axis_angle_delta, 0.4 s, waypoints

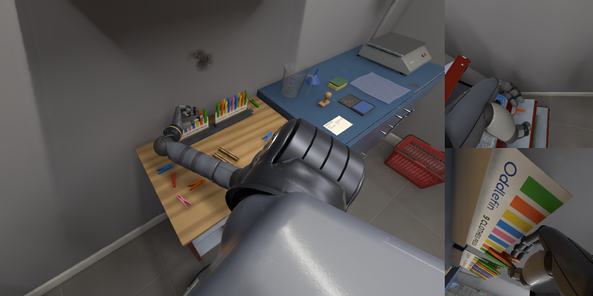R 496 -523 134, -40 -91 -6, 91 -41 4, 16, tips 16 27 125, 24 58 126, 7 59 127, -10 43 56, -22 42 51. L 551 350 211, 0 0 -100, -98 -19 0, 36, tips 15 -21 124, 24 -72 125, 6 -73 125, -10 -40 66, -21 -39 60. Base. Head -58 52. Camera 90 -64 664, 33 -53 -79, -85 -53 0

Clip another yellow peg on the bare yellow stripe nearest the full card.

right position: 0.4 1.0 0.8; gripper: 3.8; thumb: 0.0 -1.0 -0.1; index: 0.0 1.5 -0.1; middle: -0.1 1.4 -0.1; ring: 0.0 -0.2 0.3; little: 0.0 -0.1 0.3
left position: -0.1 -0.1 0.0; rotation: 0.15 -0.96 0.22 0.6; gripper: 3.6; thumb: 0.0 0.1 0.0; index: 0.0 0.0 0.0; middle: 0.0 0.0 0.0; ring: 0.0 0.0 -0.1; little: 0.0 0.0 0.0
base: 0.0 0.0 0.0
